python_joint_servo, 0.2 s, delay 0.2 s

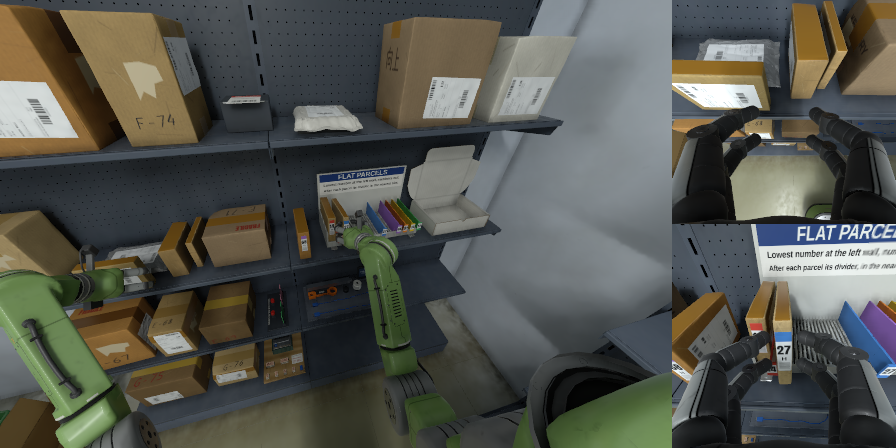R joints 3 11 18 101 26 -72 105, 718 -207 1156, 93 5 -36, 5 -100 0, 29, tips 18 -23 146, 18 23 146, -18 23 147, -18 -23 147. L joints 32 15 38 84 63 -118 108, 630 424 1158, 71 -2 -70, -2 -100 0, 55, tips 18 35 147, 18 -35 147, -18 -35 147, -18 35 147. Torso joints 788. Base. Head -14 37. Camera 119 -20 1649, 77 -19 -60, -24 -97 0
right.servo_j([0.056, 0.188, 0.312, 1.767, 0.461, -1.251, 1.829])
right.gripper.move(0.029)
right.move_thumb(0.018, -0.023, 0.146)
right.move_index(0.018, 0.023, 0.146)
right.move_middle(-0.018, 0.023, 0.147)
right.move_ring(-0.018, -0.023, 0.147)
left.servo_j([0.558, 0.259, 0.668, 1.460, 1.099, -2.061, 1.883])
left.gripper.move(0.055)
left.move_thumb(0.018, 0.035, 0.147)
left.move_index(0.018, -0.035, 0.147)
left.move_middle(-0.018, -0.035, 0.147)
left.move_ring(-0.018, 0.035, 0.147)
torso.move(0.788)
base.move(0.000, 0.000, 0.000)
head.move(-0.238, 0.647)

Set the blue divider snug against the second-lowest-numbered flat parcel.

right.servo_j([0.097, 0.065, 0.219, 1.849, 0.495, -0.835, 1.553])
right.move_thumb(0.018, -0.022, 0.146)
left.servo_j([0.555, 0.262, 0.666, 1.457, 1.095, -2.058, 1.882])
left.move_index(0.018, -0.036, 0.147)
left.move_middle(-0.018, -0.036, 0.147)
left.move_ring(-0.018, 0.036, 0.147)
